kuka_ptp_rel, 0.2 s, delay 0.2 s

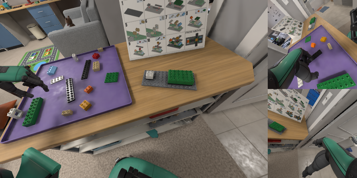R joints 93 86 -16 130 -80 107 -136, 390 -303 278, 0 0 -100, 100 -1 0, 96, tips 15 -12 123, 21 106 124, 4 106 125, -13 107 122, -28 104 102. L joints 102 133 -79 112 133 -77 -70, 298 505 81, 1 -1 -100, -68 73 -1, 28, tips 15 -17 124, 15 -77 125, 6 -43 74, -10 -40 66, -22 -39 59. Torso joints 87. Base. Camera 233 32 347, 53 30 -79, 34 -93 -13

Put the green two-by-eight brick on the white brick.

R: PTP_REL {A1 -0.05, A2 0.07, A3 -0.02, A4 -0.02, A5 0.00, A6 -0.08, A7 -0.05}
L: PTP_REL {A1 0.44, A2 0.92, A3 -2.29, A4 -1.67, A5 -0.70, A6 -1.37, A7 -4.26}
L: GRIP(28.0)
